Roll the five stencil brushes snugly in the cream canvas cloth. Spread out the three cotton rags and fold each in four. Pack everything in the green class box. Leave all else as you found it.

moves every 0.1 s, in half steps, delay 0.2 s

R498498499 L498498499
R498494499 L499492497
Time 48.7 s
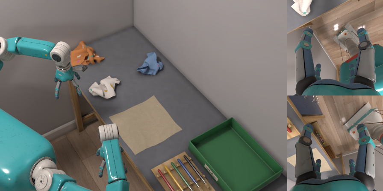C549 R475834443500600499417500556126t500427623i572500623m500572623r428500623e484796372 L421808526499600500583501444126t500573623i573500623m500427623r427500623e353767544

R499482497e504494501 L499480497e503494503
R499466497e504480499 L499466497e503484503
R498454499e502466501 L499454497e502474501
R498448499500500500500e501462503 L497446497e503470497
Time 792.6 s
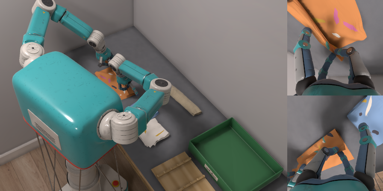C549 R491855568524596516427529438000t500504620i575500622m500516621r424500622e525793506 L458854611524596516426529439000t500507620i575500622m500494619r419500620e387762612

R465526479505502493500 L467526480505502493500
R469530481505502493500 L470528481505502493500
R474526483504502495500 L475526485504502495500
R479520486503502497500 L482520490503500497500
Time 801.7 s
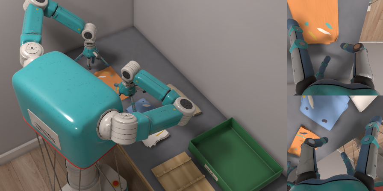C549 R489838532486599505416491446050t500468623i593500611m500531623r408500612e549798482 L437850605497599489486488402041t500527623i595500610m500473623r405500610e379756611

R562488475507506498500 L521504512501466498500
R560488474507506498500 L521504512501466498500
R560488472509506499500 L520506509501466498500
R559490472508508501500 L521508507499466497500
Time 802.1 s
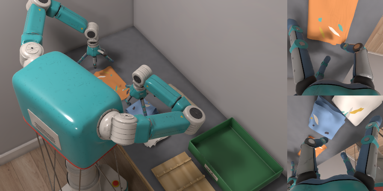C549 R503836527488599512413495450050t500468623i593500611m500531623r408500612e557796469 L442852608501599489511489401041t500527623i595500610m500473623r405500610e383757611

R555492470509508503500 L520510503496466499500
R551494469509506505500 L521512501496468499500
R544496471509504505500 L519512500496472499500
R536498474507504505500 L515508501498476499500
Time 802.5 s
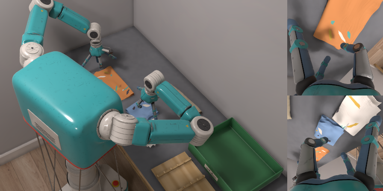C549 R515834521488598519411498455050t500468623i593500611m500531623r408500612e563794453 L447854610505599488536487408041t500527623i595500610m500473623r405500610e386759612

R526498481504504506500 L508506501498482499500
R517498487503502503500 L506504500498488499500
R509496493
hold
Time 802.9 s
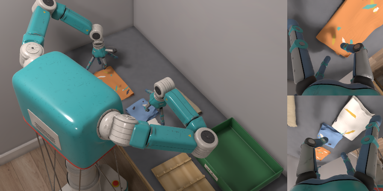C549 R523834516485596524410496457050t500468623i593500611m500531623r408500612e565792440 L450856610507599487552486416041t500527623i595500610m500473623r405500610e388761612

R498498499
hold
hold
hold
L496504499497500497500
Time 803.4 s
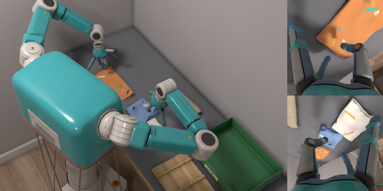C549 R525834515484596525410496457050t500468623i593500611m500531623r408500612e565792438 L451857610508599487554485417041t500527623i595500610m500473623r405500610e388761612

L494512498495500496500
L494516498493500495500
L495514496492500493500e493512502
L495514496492498493500
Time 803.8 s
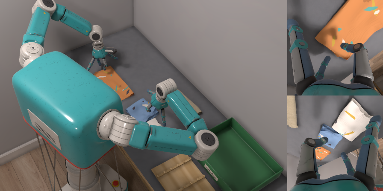C549 R525834515484596525410496457050t500468623i593500611m500531623r408500612e565792438 L450859610510598485554482418041t500527623i595500610m500473623r405500610e387763612

L495516496495500496500
L498516495496500499500
L503514492
L506510489
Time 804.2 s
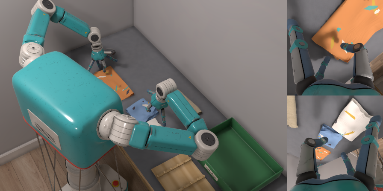C549 R525834515484596525410496457050t500468623i593500611m500531623r408500612e565792438 L450863609513597480553476419041t500527623i595500610m500473623r405500610e386766612

L505506485
L504506489
L502508494
hold
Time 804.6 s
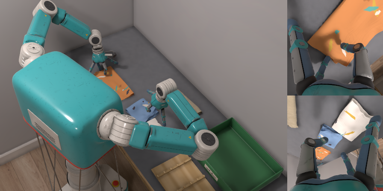C549 R525834515484596525410496457050t500468623i593500611m500531623r408500612e565792438 L451865607513597479553475419041t500527623i595500610m500473623r405500610e388768612

L499502497
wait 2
L502500494m500498501
L506500489
L507502486
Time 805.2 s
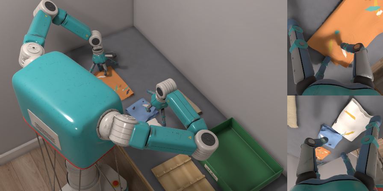C549 R525834515484596525410496457050t500468623i593500611m500531623r408500612e565792438 L451866607513597479553476419040t500527623i595500610m500473622r405500610e388768612

L507502486m500498501
L505502485m500499502
L505502485m500499502
L505502485
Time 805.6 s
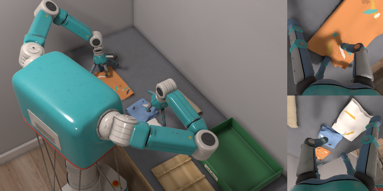C549 R525834515484596525410496457050t500468623i593500611m500531623r408500612e565792438 L452866605513597480553476419042t500527623i595500610m500472622r405500610e390768612

L507504486
L507504486
L505504485m500500501
hold
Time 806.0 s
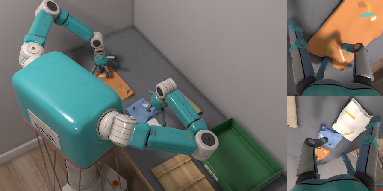C549 R525834515484596525410496457050t500468623i593500611m500531623r408500612e565792438 L454866604513597480553476419042t500527623i595500610m500471623r405500610e391768612

Lm500501501
hold
hold
hold
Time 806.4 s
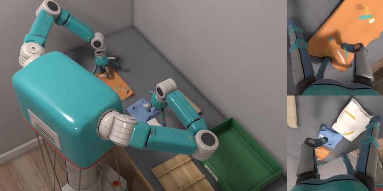C549 R525834515484596525410496457050t500468623i593500611m500531623r408500612e565792438 L454866602513597480553476419042t500527623i595500610m500472623r405500610e392768612

Li501500499m500501501
L500504494504500501500t500499500m500503500r499500499
L500506494507500505500t500493498i500500499m500510497r500500499
L500506494508500507500t500499500i502500498m500502500r499500499
L499504497510500508500t500494498i501500499m500509497r499500499
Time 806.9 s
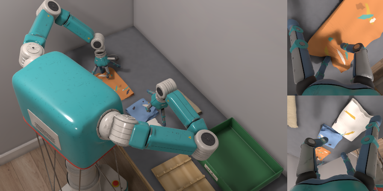C549 R525834515484596525410496457050t500468623i593500611m500531623r408500612e565792438 L454866602512598482554479418039t500527623i594500610m500475623r405500610e392768612

L501502498511502506500t500500501i503500497m500498502r497500497
L501502498511500506500t500497499i502500498m500503499r498500498
L499500497510500508500t500501501i503500497m500496502r497500497
L498502499510500508500t500501501m500495502
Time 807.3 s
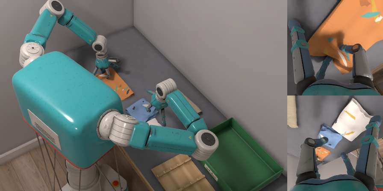C549 R525834515484596525410496457050t500468623i593500611m500531623r408500612e565792438 L454868602507599490554488417028t500522622i593500611m500481621r407500611e396766612

L498500499509500505500m500494503e520490496
L498500499509500505500m500493504
Lm500492503
Lm500492503
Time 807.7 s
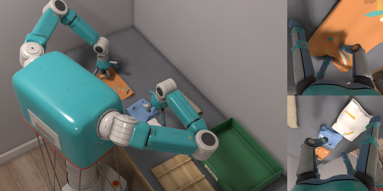C549 R525834515484596525410496457050t500468623i593500611m500531623r408500612e565792438 L454868602502600497555496416029t500523623i593500612m500481622r407500611e401765611

Lm500492503
L497502501t500502501m500491503
Lt500497500m500499502
L498502499t500496500m500502501
L501502498t500495500m500503501
L502502494t500495500m500504500
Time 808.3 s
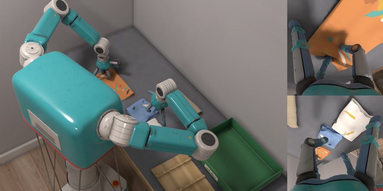C549 R525834515484596525410496457050t500468623i593500611m500531623r408500612e565792438 L454868602501600498555498416029t500522623i593500612m500480622r407500611e402764611

L503502491t500495500m500499500
L504502489t500495500
L503502491t500495500
L503502492t500496500
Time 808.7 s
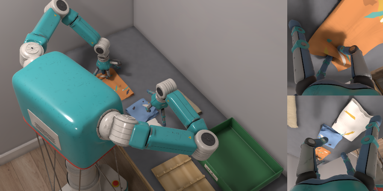C549 R525834515484596525410496457050t500468623i593500611m500531623r408500612e565792438 L455867602501600499555498416022t500516623i593500612m500481623r407500611e403764611

L503502492t500496500m500499500
Lt500495500
hold
Lt500495500m500499500
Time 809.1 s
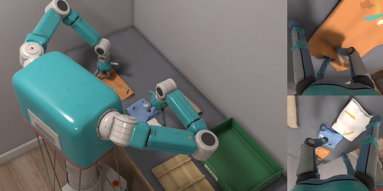C549 R525834515484596525410496457050t500468623i593500611m500531623r408500612e565792438 L456867600501600499555498416020t500511623i593500612m500478623r407500611e404764610

Lt500495500
hold
Lt500494496i503500498m500510497r498500498
Lt500488492i500500499m500520492r501500500
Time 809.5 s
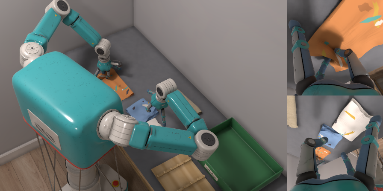C549 R525834515484596525410496457050t500468623i593500611m500531623r408500612e565792438 L456867600501600498554498416017t500506624i593500612m500475623r407500611e404764610

Lt500485489i497500502m500525488r503500503
Li495500504r504500503
Li495500504m500517491r504500503
Lt500490493i494500504
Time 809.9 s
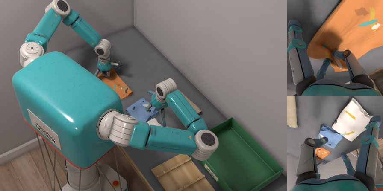C549 R525834515484596525410496457050t500468623i593500611m500531623r408500612e565792438 L456868600501600498555498416001t500499620i592500612m500485620r410500614e404764610

L498496499i494500504r504500503
Li494500504r502500502
Li494500503
Lt500489493i495500503
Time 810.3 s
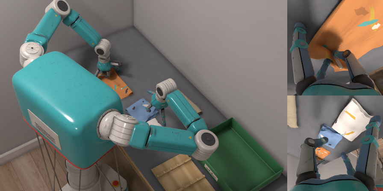C549 R525834515484596525410496457050t500468623i593500611m500531623r408500612e565792438 L456868600501600498555498416001t500499620i586500616m500485620r414500617e404764611

Li496500502
Li496500502
L500494500t500489492m500518490r499500499
L500486500i497500501
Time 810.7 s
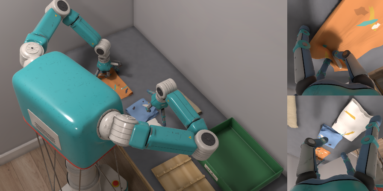C549 R525834515484596525410496457050t500468623i593500611m500531623r408500612e565792438 L456868600501600498555498416001t500499620i579500620m500485620r417500619e404764610

L501478498502500501500
L502476494505500504500
L503476492507500505500
L503476492507500505500
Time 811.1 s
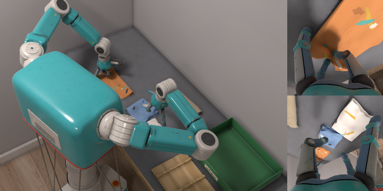C549 R525834515484596525410496457050t500468623i593500611m500531623r408500612e565792438 L456865600501600499555499416001t500499620i576500622m500485620r419500620e403763610

L503476492507500505500
L503480492507500505500
L502482494507500505500
hold
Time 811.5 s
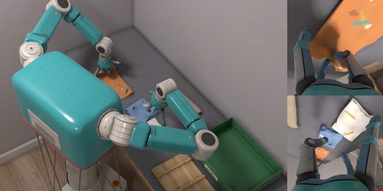C549 R525834515484596525410496457050t500468623i593500611m500531623r408500612e565792438 L457860599497600504555505416001t500499620i576500622m500485621r420500620e406759610

L501496498
hold
hold
hold
L503490491504500501500
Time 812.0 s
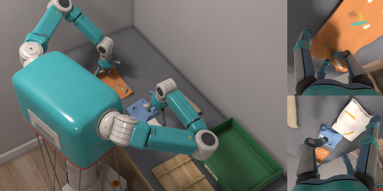C549 R525834515484596525410496457050t500468623i593500611m500531623r408500612e565792438 L457859598495600507555508417001t500499620i576500622m500485621r420500620e407758609

L508482484509500505500
L514480477512500508500
L515480474514500509500
L516484472516500510500
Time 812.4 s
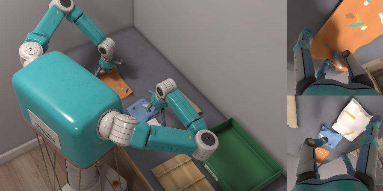C549 R525834515484596525410496457050t500468623i593500611m500531623r408500612e565792438 L458857596493599511554513417001t500499620i576500622m500485621r420500620e410756608

L517490470516500510500t500489492
L520494467514500509500
L520498467514500509500e560498468
L519502469514500509500e561502464
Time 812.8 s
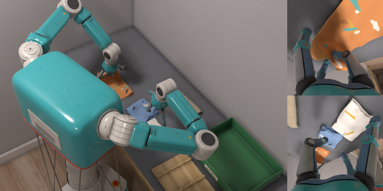C549 R525834515484596525410496457050t500468623i593500611m500531623r408500612e565792438 L462855590486597522553526419001t500499620i576500622m500485621r420500620e420754604

L517504468514500509500e551510469
L517506470514500509500e549520468
L517510470512500508500e548516466
L517512470512500508500e546522465
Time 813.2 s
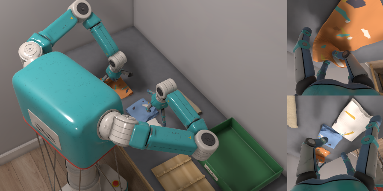C549 R525834515484596525410496457050t500468623i593500611m500531623r408500612e565792438 L467856583479592533550539423001t500499620i576500622m500485621r420500620e435756595

L517512470512500508500e545526463
L516514472512500508500e543522462
L515514474512500508500e539526461
L514510477511500506500
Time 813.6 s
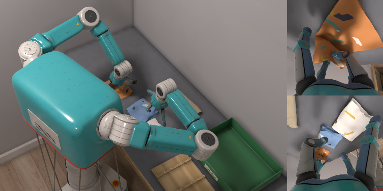C549 R525834515484596525410496457050t500468623i593500611m500531623r408500612e565792438 L470859578473588540548548426001t500499620i576500622m500484621r420500620e442760589

L508508482508500503500
L503504491504500501500
hold
hold
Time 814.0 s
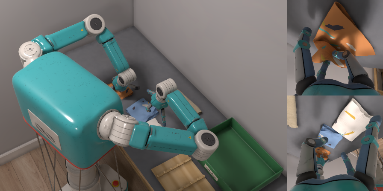C549 R525834515484596525410496457050t500468623i593500611m500531623r408500612e565792438 L472861574470584546546555430001t500499620i576500622m500484621r420500620e449765582

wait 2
Lt500494495i502500499m500514492r493500496
L501496498t500512502i510500495m500501499r490500493
L501494498498500499500t500530504i516500491m500486502r490500493
Lt500533503i514500491m500480503r487500490
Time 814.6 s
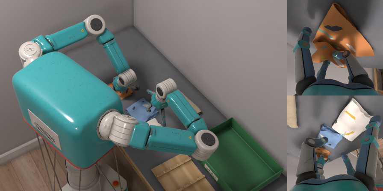C549 R525834515484596525410496457050t500468623i593500611m500531623r408500612e565792438 L472861574470584546546555430001t500499620i577500621m500485621r418500619e449765582

L501496498497500497500i510500492
Lt500511500r493500494
L499496497498500499500t500504500i507500494
L499494497498500499500
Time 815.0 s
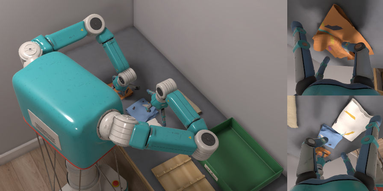C549 R525834515484596525410496457050t500468623i593500611m500531623r408500612e565792438 L473861574471585544547553429050t500532623i591500613m500468623r406500610e449764582

L501494498496500499500
L501496498i502500498
L499498497499500497500
L499496497
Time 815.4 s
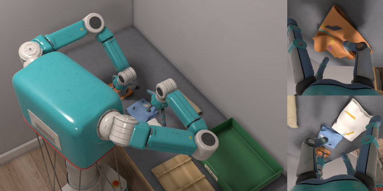C549 R525834515484596525410496457050t500468623i593500611m500531623r408500612e565792438 L473860574472586542547551428055t500535623i597500608m500466623r404500609e448764583

hold
L501496498498500499500
hold
hold
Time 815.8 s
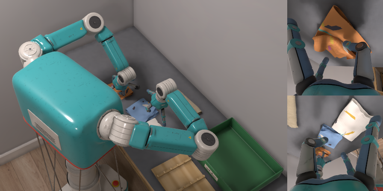C549 R525834515484596525410496457050t500468623i593500611m500531623r408500612e565792438 L473860573473587542547550427055t500535623i596500608m500466623r404500609e447763584

L502488494495500496500t500504500m500496500
L503476491490500492500t500507500m500492500
L505466491483500488500m500493500
L504462495477500486500
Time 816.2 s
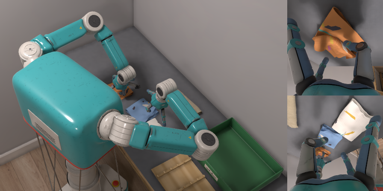C549 R525834515484596525410496457050t500468623i593500611m500531623r408500612e565792438 L474859573474588539548547426059t500537623i596500608m500464623r404500609e447763584

L500464500472500482500
L495468507470500481500
L494474513470500481500
L494482513471500479500
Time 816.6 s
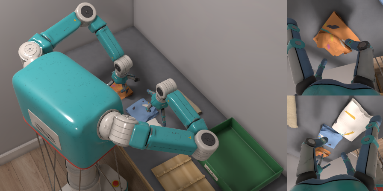C549 R525834515484596525410496457050t500468623i593500611m500531623r408500612e565792438 L474852572485596523553527419069t500541623i596500608m500459623r404500609e439757592

L491488514471500479500
L490492516470500481500
L490498518470500481500
L492500518470500481500
